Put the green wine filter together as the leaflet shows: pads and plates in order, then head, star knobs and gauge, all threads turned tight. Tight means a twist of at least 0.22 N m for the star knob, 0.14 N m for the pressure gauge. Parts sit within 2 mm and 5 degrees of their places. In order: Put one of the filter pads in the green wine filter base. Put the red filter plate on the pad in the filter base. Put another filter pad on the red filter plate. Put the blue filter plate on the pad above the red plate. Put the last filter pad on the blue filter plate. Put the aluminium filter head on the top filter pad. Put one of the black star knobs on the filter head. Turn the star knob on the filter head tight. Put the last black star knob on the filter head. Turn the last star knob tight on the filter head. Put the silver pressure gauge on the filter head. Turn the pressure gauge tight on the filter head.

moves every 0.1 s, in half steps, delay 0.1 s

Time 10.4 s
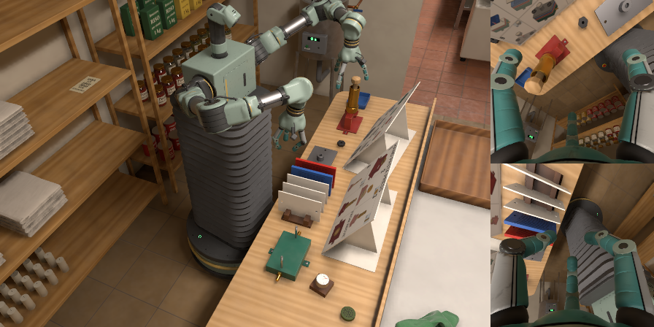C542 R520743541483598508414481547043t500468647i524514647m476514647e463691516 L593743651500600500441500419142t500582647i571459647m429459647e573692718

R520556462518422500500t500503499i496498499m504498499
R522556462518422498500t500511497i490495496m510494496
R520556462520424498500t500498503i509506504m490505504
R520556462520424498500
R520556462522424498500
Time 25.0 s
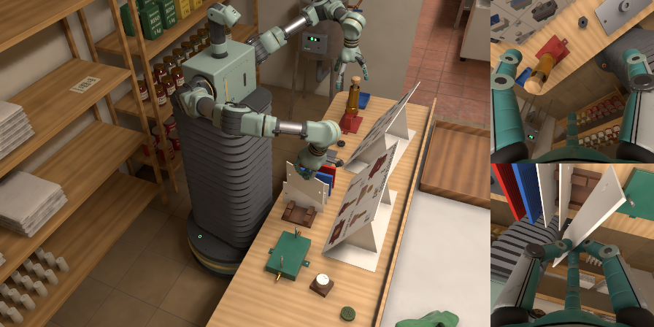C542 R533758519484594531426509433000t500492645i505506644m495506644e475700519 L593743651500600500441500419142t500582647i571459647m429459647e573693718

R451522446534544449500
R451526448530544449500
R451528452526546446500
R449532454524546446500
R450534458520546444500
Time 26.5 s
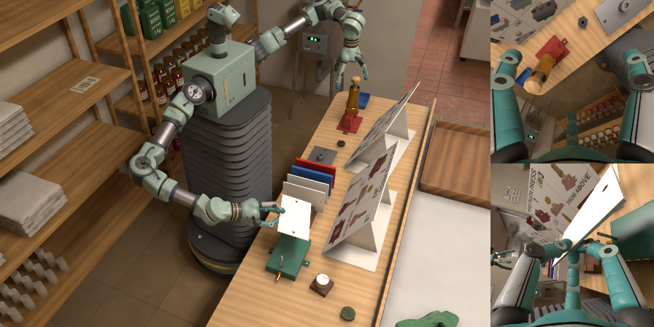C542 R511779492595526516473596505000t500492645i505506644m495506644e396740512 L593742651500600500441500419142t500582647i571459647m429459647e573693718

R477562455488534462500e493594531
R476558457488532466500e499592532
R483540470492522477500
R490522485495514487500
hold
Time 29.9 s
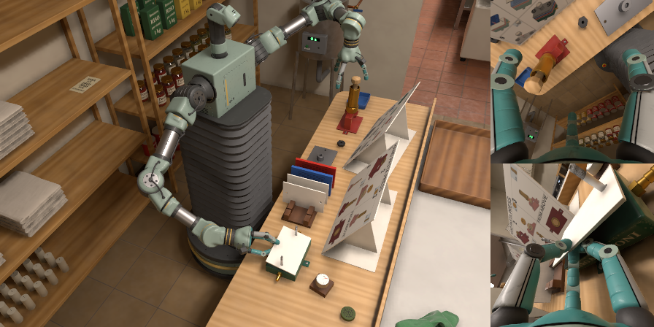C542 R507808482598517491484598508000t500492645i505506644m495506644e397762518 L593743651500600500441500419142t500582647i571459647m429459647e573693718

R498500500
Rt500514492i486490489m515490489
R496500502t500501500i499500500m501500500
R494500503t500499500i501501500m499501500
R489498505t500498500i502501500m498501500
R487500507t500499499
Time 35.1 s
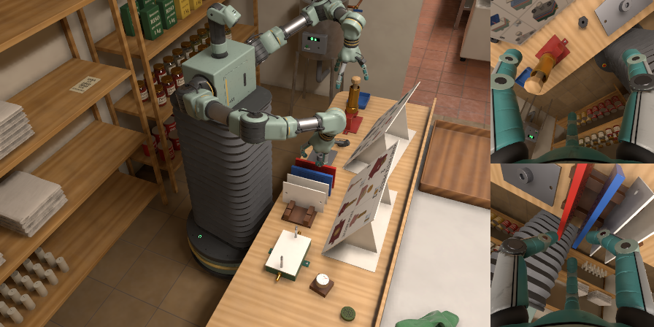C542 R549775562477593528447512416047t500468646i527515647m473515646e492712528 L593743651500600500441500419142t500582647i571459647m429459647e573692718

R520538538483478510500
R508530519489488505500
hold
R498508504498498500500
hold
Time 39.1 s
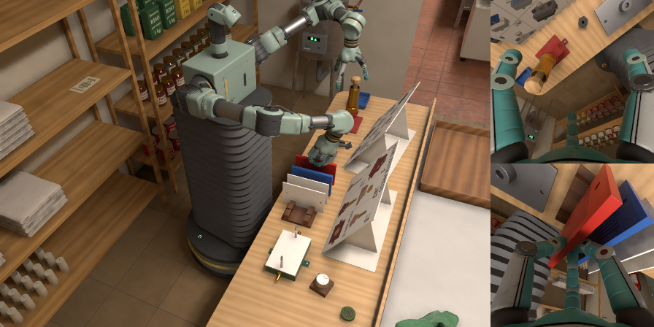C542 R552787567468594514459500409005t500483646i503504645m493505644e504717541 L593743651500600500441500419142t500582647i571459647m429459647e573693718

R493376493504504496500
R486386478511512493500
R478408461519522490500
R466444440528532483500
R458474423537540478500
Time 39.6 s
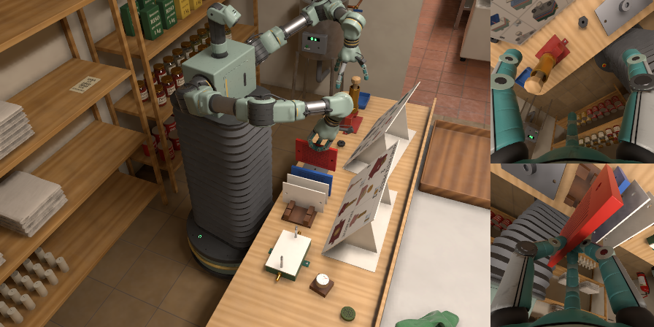C542 R550765564474594523452507413005t500483646i503504645m493504644e499704538 L593743652500600500441500419142t500582647i571459647m429459647e573692718

R449496412539546472500
R446508408540550468500
R441514409538550464500
R439518413536550462500
R437520415535550459500
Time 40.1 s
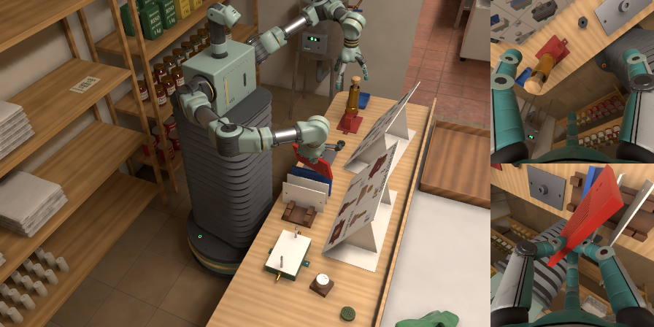C542 R540764545509585552432543441005t500483646i503504645m493504644e465717510 L593743651500600500441500419142t500582647i571459647m429459647e573693718

R437524417531552457500
R439526417527552455500
R438528419523550454500
R438530419519550452500
R438534419517550452500
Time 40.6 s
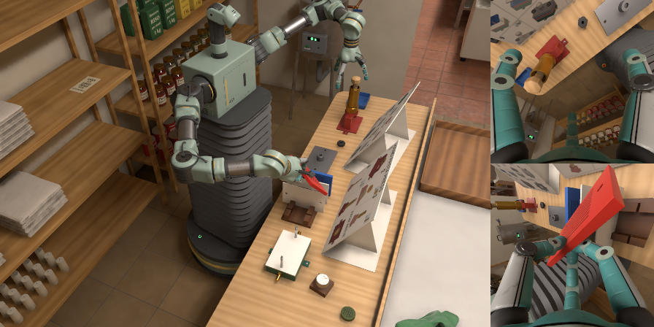C542 R531769530548567556434570473005t500483646i503505645m493504644e435730504 L593742651500600500441500419142t500582647i571459647m429459647e573693718

R440538419514550449500
R443540417510550449500
R446540418505548452500
R450542418501546454500
R454542419499544458500e430534531
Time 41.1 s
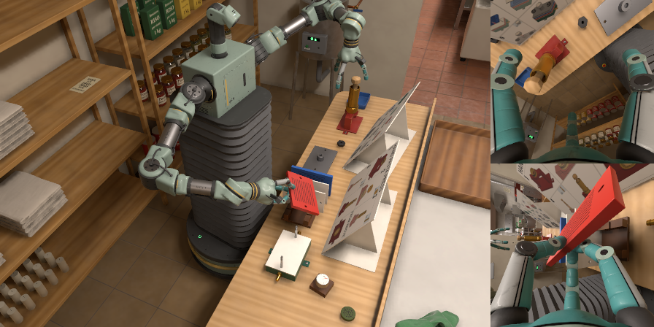C542 R520775513584540537457590499005t500483646i503505645m493504644e406740508 L593742651500600500441500419142t500582647i571459647m429459647e573693718

R458544419496542461500e446544530
R460544419494540463500e456558533
R461548411492540463500
R457554399490540463500
R457554399490538465500
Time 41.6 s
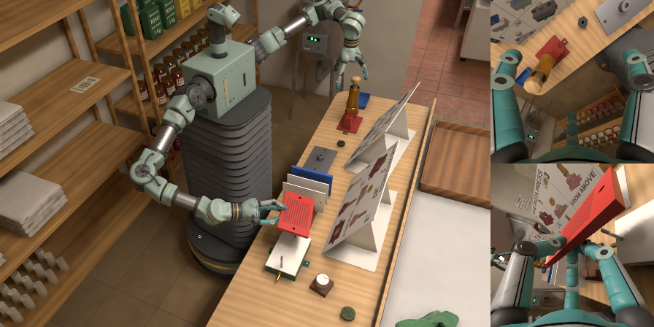C542 R513784496598516511483599504005t500483646i503505645m493504644e394750515 L593743651500600500441500419142t500582647i571459647m429459647e573693718

R460548409491534471500
R472532439494524479500
R485518468
hold
hold
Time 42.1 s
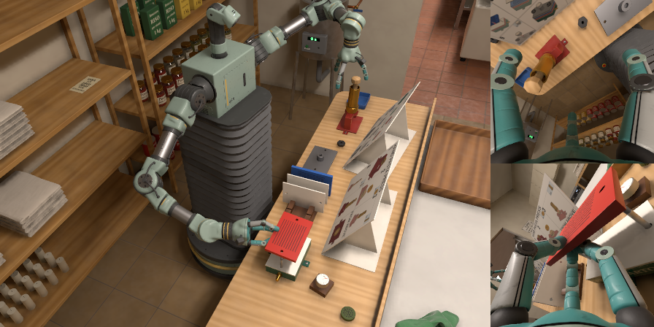C542 R506791481600501492499600500005t500483646i503505645m493504644e393767523 L593742651500600500441500419142t500582647i571459647m429459647e573693718

hold
hold
hold
R500498502
R502498504
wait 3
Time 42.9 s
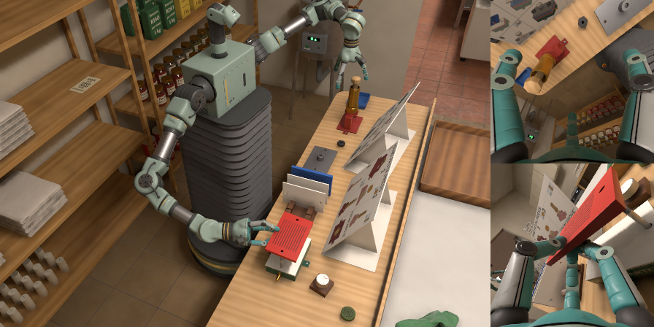C542 R507791481600500492500600501005t500483646i503505645m493504644e393768524 L593743651500600500441500419142t500582647i571459647m429459647e573692718

R498516504488500495500
R498530504481498490500
R498540504481498490500
R498534502
R500530502
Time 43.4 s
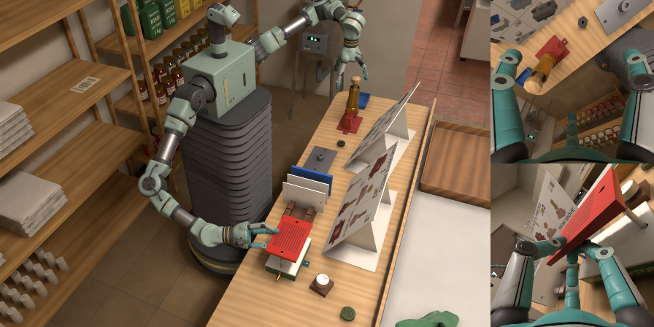C542 R507795481600496493504600492005t500483646i503505645m493504644e395773526 L593743651500600500441500419142t500582647i571459647m429459647e573693718

R500526502
R500520504
hold
R498504502
hold
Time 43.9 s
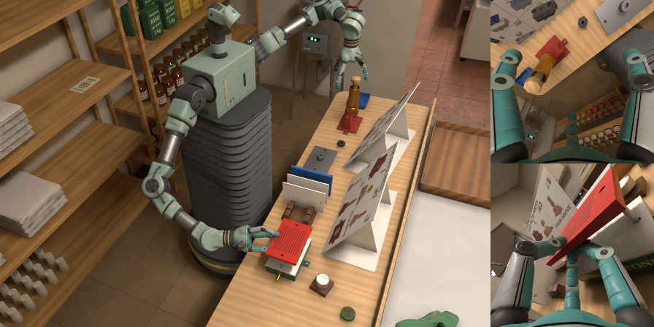C542 R507799481600495493504600491005t500483646i503505645m493504644e398776527 L593743651500600500441500419142t500582647i571459647m429459647e573693718

hold
hold
hold
R498500500
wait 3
R498514502502500504500
R498526502505500511500
R498540502506500515500
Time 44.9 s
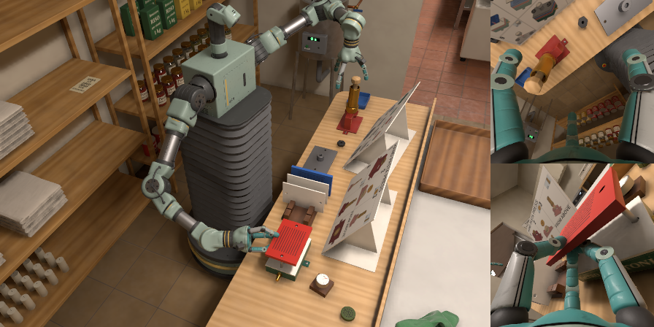C542 R506800481600495493504600492005t500483646i503505645m493504644e398776527 L593743651500600500441500419142t500582647i571459647m429459647e573693718

R498540502506500515500
R498530502505500511500
hold
hold
hold
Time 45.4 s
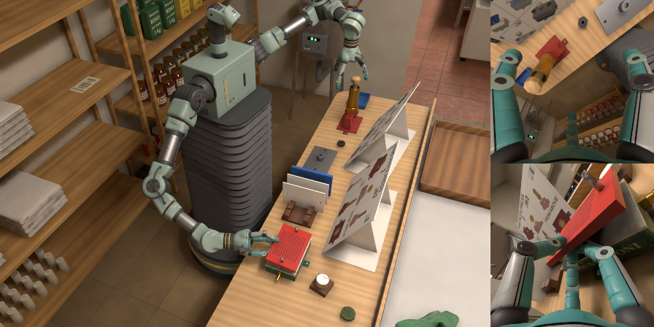C542 R506807481600504493495600496005t500483646i503505645m493504644e398775526 L593743651500600500441500419142t500582647i571459647m429459647e573693718

hold
R496500502500500500500t500514493i484489488m516491489
R494498503t500499500i499500500m501500500
R491498505t500499500i501501500m499501500
R487498507t500498500i502501500m498501500
R487502507t500498499i502501499m498501499
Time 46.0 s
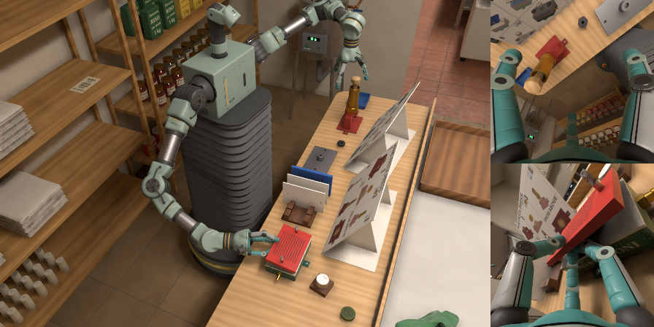C542 R506807481600505493495600496009t500480646i504506646m492506645e398775526 L593743651500600500441500419142t500582647i571459647m429459647e573693718

R487506507i501500499
R489510507
R489514505t500501500
R491514505t500504500i500499499
R491512505t500504500
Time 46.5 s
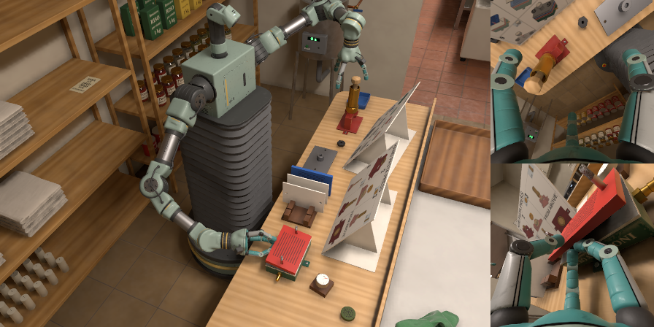C542 R504808482600505493495600496013t500479645i506508646m490507644e396775527 L593743651500600500441500419142t500582647i571459647m429459647e573693718

R489510507t500503500
R487506507
R481500508
R477486510
R470470513i505502501m497501501e462468498
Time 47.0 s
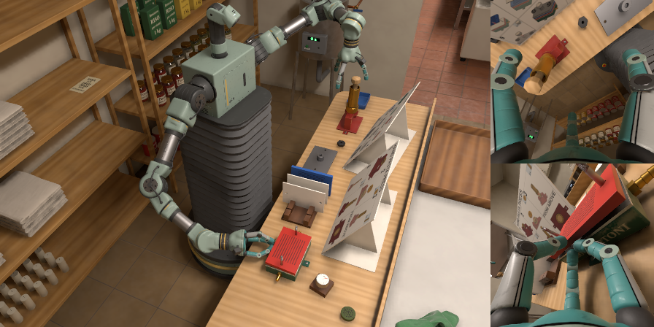C542 R502810483600505493495600496010t500483646i506507645m490507644e395776528 L593743651500600500441500419142t500582647i571459647m429459647e573693718

R470460517t500499501i509503502m496502502
R477464512m495502502
R487478509500500500500t500499501i506502501
Rt500499500m497501501
hold
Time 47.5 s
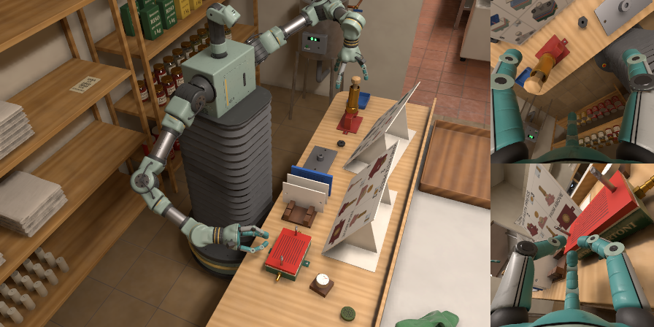C542 R497804486600505493495600496020t500482647i515510647m485508646e388770528 L593742651500600500441500419142t500582647i571459647m429459647e573692718

Ri501500500
hold
R500486502t500492500i507503500m493504500
R500460502
R503430508501498506500
R510406521507494513500
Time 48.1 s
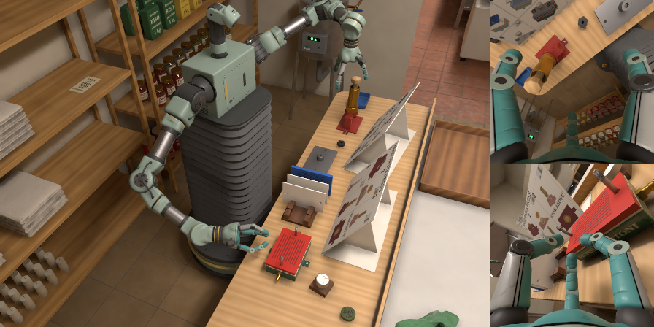C542 R497802486600505493495600496032t500475646i520512647m480511646e387769528 L593743651500600500441500419142t500582647i571459647m429459647e573693718

R518406534510490521500i501501500m499501500
R526422543511486527500
R527440547512482534500
R525454545512482534500
R522464539510482533500
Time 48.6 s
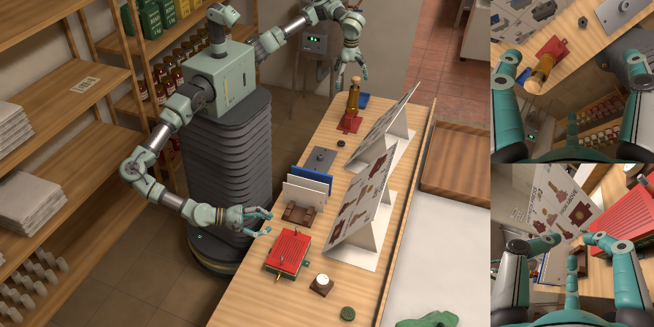C542 R501786492598519500481598501037t500473646i523513647m477513647e384748520 L593742651500600500441500419142t500582647i571459647m429459647e573692718

R518472534509482531500
R519476532509480529500
R523476533509476531500
R532476538508470539500
R542476541505462547500
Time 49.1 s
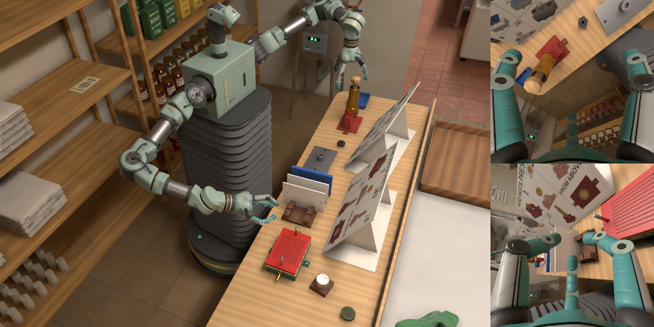C542 R506780500591539516460592504037t500473646i523513647m477513647e389736514 L593743651500600500441500419142t500582647i571459647m429459647e573692718

R548476541502456555500
R550478540498452556500
R552478542496450556500
R554480544492448553500
R553482546488446551500
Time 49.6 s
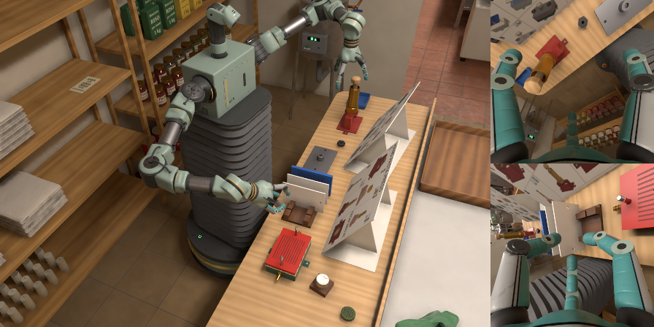C542 R515776509564566541432573489037t500473646i523513647m477513647e410737507 L593743651500600500441500419142t500582647i571459647m429459647e573692718

R555484548485444549500
R555486550481442546500
R555490554477442544500
R552494556475442542500
R550496558472440539500
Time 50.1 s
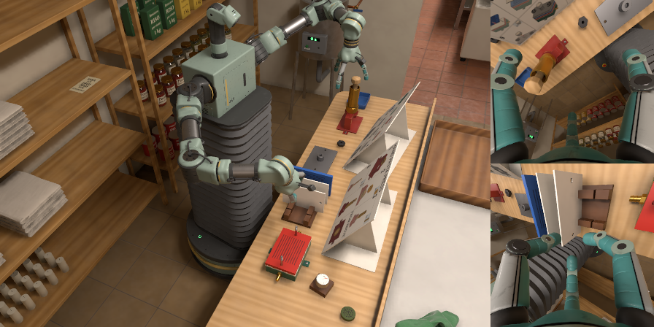C542 R525774518520585549423545454037t500473646i523513647m477513647e445728505 L593743651500600500441500419142t500582647i571459647m429459647e573692718

R548498559468440537500
R546504561466440533500
R540514559467444529500
R533526552471450523500
R524538539476462516500
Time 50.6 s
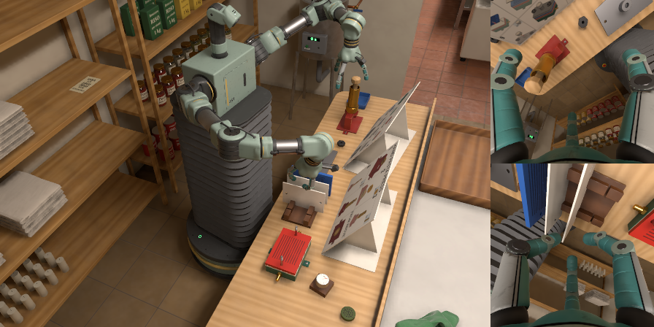C542 R534774529479593530443513419037t500473646i523513647m477513647e476716516 L593743651500600500441500419142t500582647i571459647m429459647e573692718

R513540526485474508500
R506530515
hold
R498506502
hold
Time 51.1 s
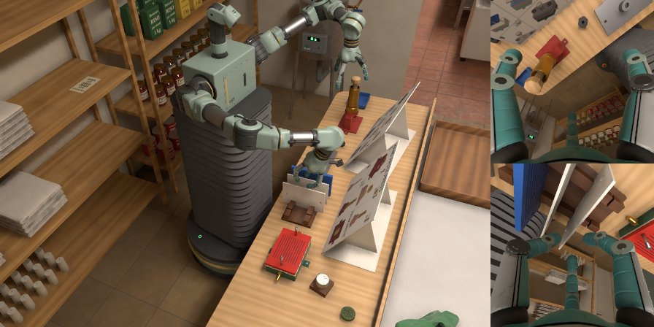C542 R537780534468594515458500409037t500473646i523513647m477513647e486716523 L593743651500600500441500419142t500582647i571459647m429459647e573692718

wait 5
R496502500
hold
hold
hold
R496518500498500502500t500501500i498499500m501499500
R496534500t500504500i495497500m504498500
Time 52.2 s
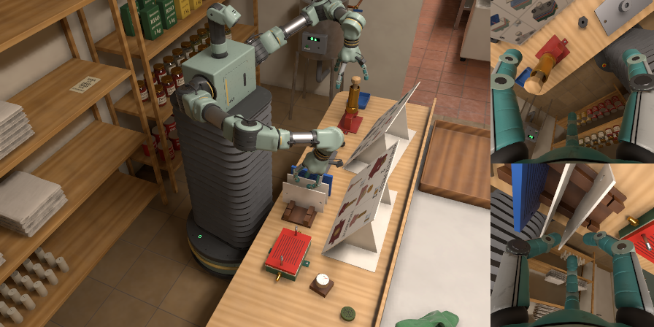C542 R537781534468594515458501409037t500473646i523513647m477513647e486716523 L593743651500600500441500419142t500582647i571459647m429459647e573693718

R496552500
R496556498t500504500i495497500m504498500
R496550500t500504500i495497500m504498500
R498538500t500504500i495497500m504498500
R498524502t500504500i495497500m504497500
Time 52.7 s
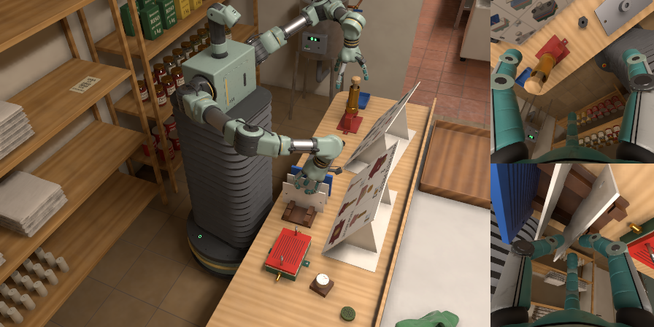C542 R537790534467593514458499409024t500479646i516509647m482510647e487721523 L593743651500600500441500419142t500582647i571459647m429459647e573693718

Rt500504500i495497500m504497500
Rt500504500i495497500m504497500
Rt500504501i495497500m505498500
Rt500504500i495497499m505498500
Rt500505500i495497499m505498500
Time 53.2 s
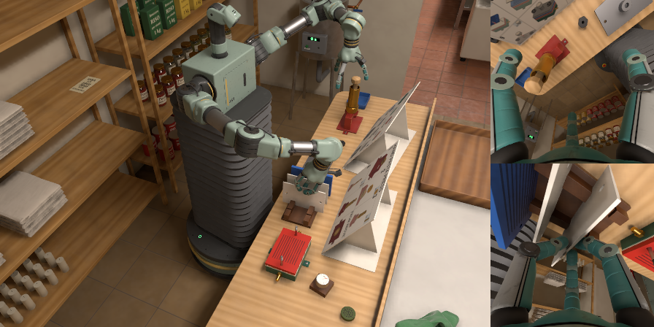C542 R537792534468594514458499409010t500485647i509505647m488507647e487723523 L593743651500600500441500419142t500582647i571459647m429459647e573693718

Rt500506500i495497500m505497500
Rt500500499i500499500m505497500
Rt500499499m505497499
Rt500508496i491494494m508495495
Rt500520491i477487484m520488485
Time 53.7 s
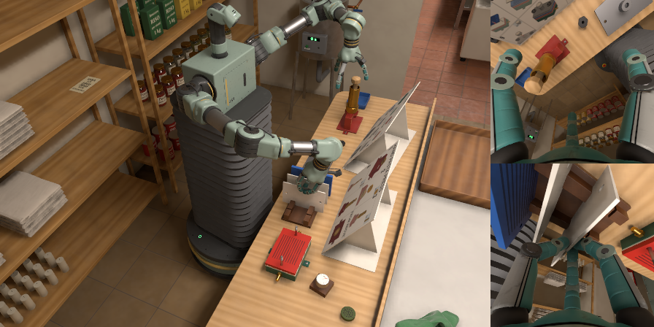C542 R537792534468594514458499409004t500486647i508504647m494504647e487723523 L593743651500600500441500419142t500582647i571459647m429459647e573693718

Rt500528483i467481471m529483472
R498492500t500529481i466480468m531481470
R498478500
R498454500m530482471
R496428500
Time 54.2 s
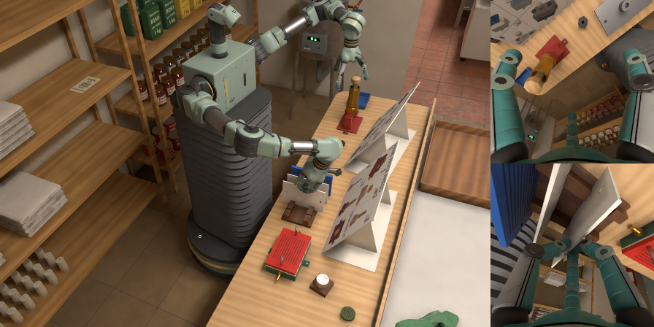C542 R537790534468594514458499409000t500490646i505504646m495504646e487722523 L593743651500600500441500419142t500582647i571459647m429459647e573693718

R496402500e492442501
R494382497502502498500i468480469
R493382491506508497500
R488394481513516491500
R480426466524526486500
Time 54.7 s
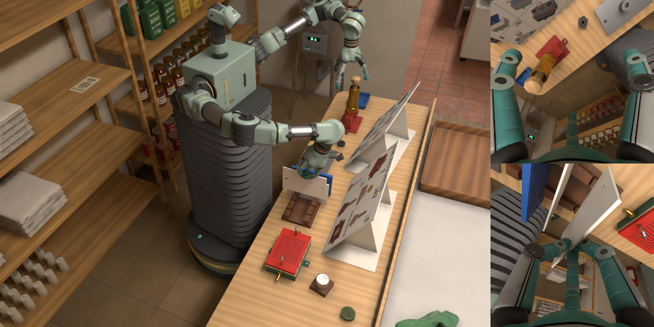C542 R536770533469594516456501410000t500490646i505504646m495504646e485711523 L593743651500600500441500419142t500582647i571459647m429459647e573693718

R471458453532534479500
R464486442537542474500
R460504437539548470500
R458512437540550466500
R456516439538550464500
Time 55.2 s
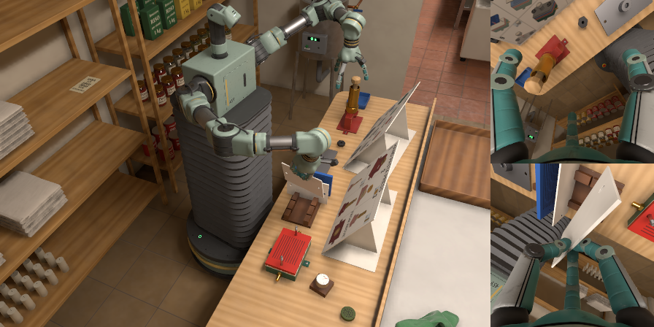C542 R531763524492590542437529427000t500490646i505504646m495504646e469712513 L593743651500600500441500419142t500582647i571459647m429459647e573693718

R454518443534550461500
R452522445533550459500
R451524446529550457500
R451526448525550454500
R453528453521550452500
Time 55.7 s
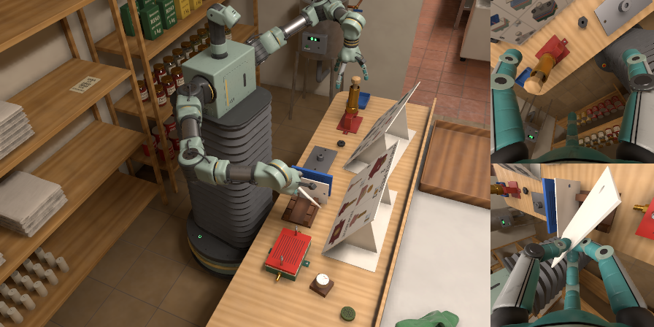C542 R524767513533575558431561462000t500490646i505504646m495504646e442728504 L593743651500600500441500419142t500582647i571459647m429459647e573693718

R455532455519550452500
R457534455515550451500
R457538455511550451500
R459540455508552449500
R461544454504552448500
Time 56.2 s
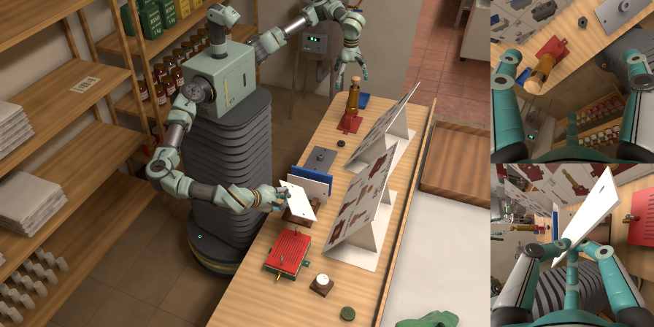C542 R516773503573550546448585492000t500490646i505504646m495504646e413740507 L593742651500600500441500419142t500582647i571459647m429459647e573693718

R465548450499552450500
R468552446497550449500
R470558440493550451500
R471564436491550455500
R471564434490548461500
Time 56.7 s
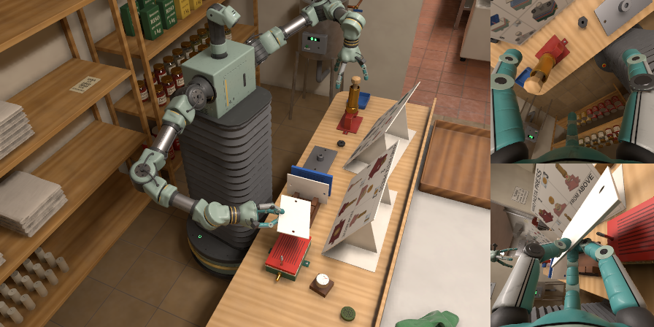C542 R511781492597519516480598503000t500490646i505504646m495504646e395749514 L593743651500600500441500419142t500582647i571459647m429459647e573693718

R474558441491540467500
R479544453493530475500
hold
R493512489
hold
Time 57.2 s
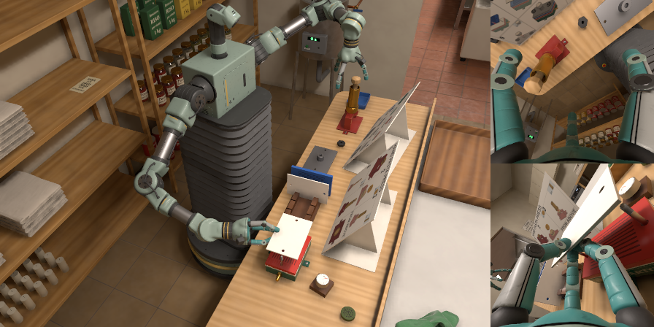C542 R506790481600501493499600500000t500490646i505504646m495504646e393769524 L593743651500600500441500419142t500582647i571459647m429459647e573693718

hold
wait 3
R502500504
hold
hold
hold
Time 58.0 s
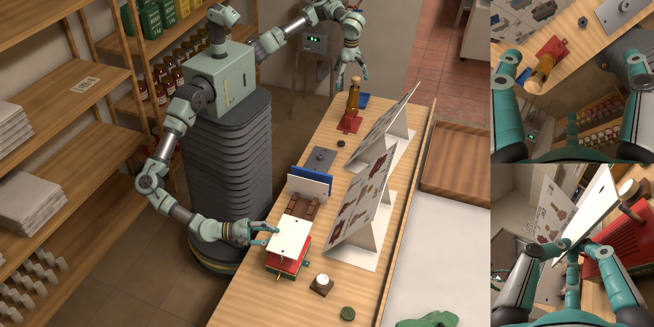C542 R507790481600500492500600500000t500490646i505504646m495504646e393770525 L593743651500600500441500419142t500582647i571459647m429459647e573693718

hold
R498518504498504496500
R495534506499506494500
R495542508
R498536504
R500530504
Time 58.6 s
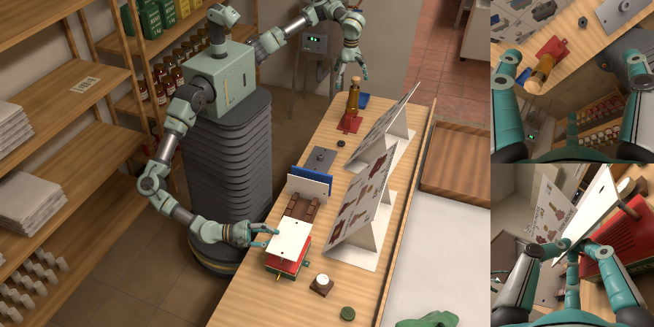C542 R506794481599498490502600500000t500490646i505504646m495504646e394775528 L593743651500600500441500419142t500582647i571459647m429459647e573693718

R500530502
R498520502
R498512502
hold
hold
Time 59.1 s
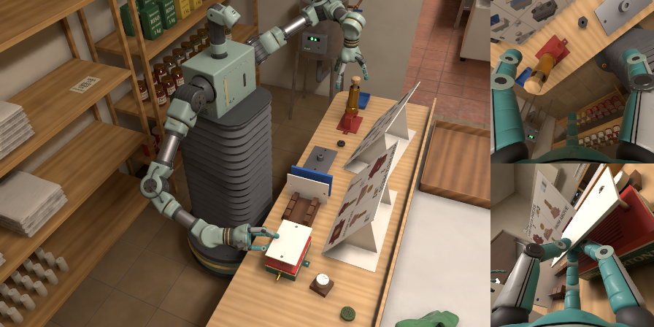C542 R506799482599498489502600500000t500490646i505504646m495504646e396778529 L593743651500600500441500419142t500582647i571459647m429459647e573693718

hold
R500506500505500511500e496474485
R500514500510500521500
R500518500515500532500
R498522500515500532500
R498516500512500523500
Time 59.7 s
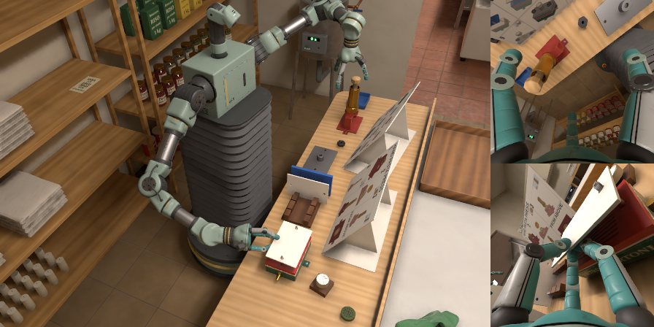C542 R507801482599507490493600504000t500490646i505504646m495504646e395773526 L593742651500600500441500419142t500582647i571459647m429459647e573692718

hold
R498502500501500506500
hold
hold
hold
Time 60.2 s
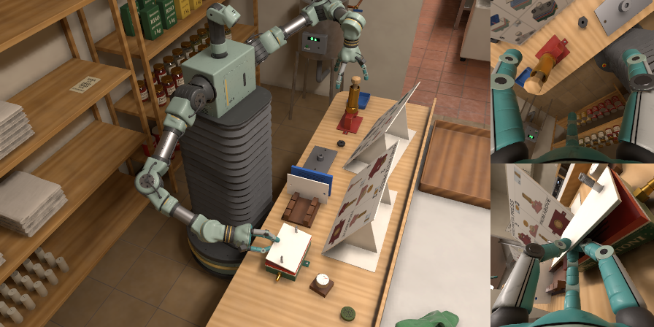C542 R506804481598518490483598509000t500490646i505504646m495504646e394767522 L593743651500600500441500419142t500582647i571459647m429459647e573693718

R498500502t500515492i482489487m517490488
R496498504t500499500i499500500m501500500
R491498505t500499500i501501500m499501500
R489498507t500498500i502501500m498501500
R487502507t500498499i503501499m497501499
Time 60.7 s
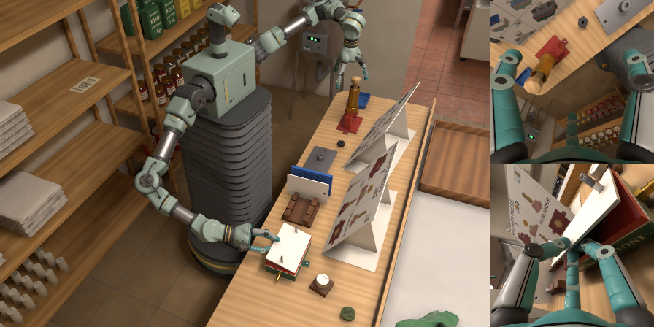C542 R506804482598518490483598509003t500488647i506505647m494505647e394766522 L593743651500600500441500419142t500582647i571459647m429459647e573693718

R487506507t500496499i505502499m495502499
R487510507i505502500
R489514507t500499500
R491514505m498501501
R491514505
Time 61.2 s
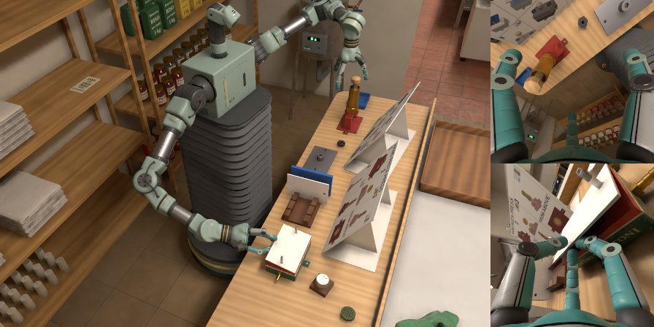C542 R504805483598518490483598509013t500484646i512507647m489507646e392767524 L593742651500600500441500419142t500582647i571459647m429459647e573693718

R489512505
R487508507i502503500
R481502508
R475492511i502506501
R470470513i501502501
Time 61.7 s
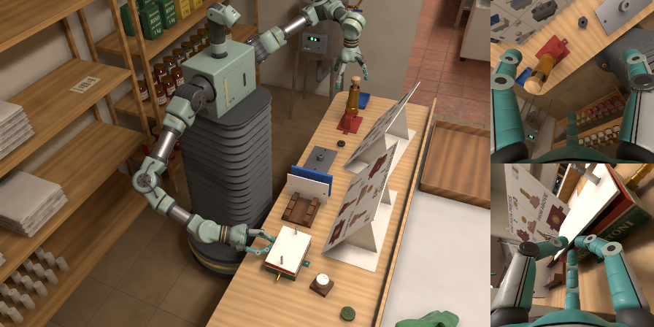C542 R502807484598518490483598509014t500485646i513507646m487508647e391767525 L593743651500600500441500419142t500582647i571459647m429459647e573693718

R470458515i500500501
R478462514i499499500
R487478509
hold
hold
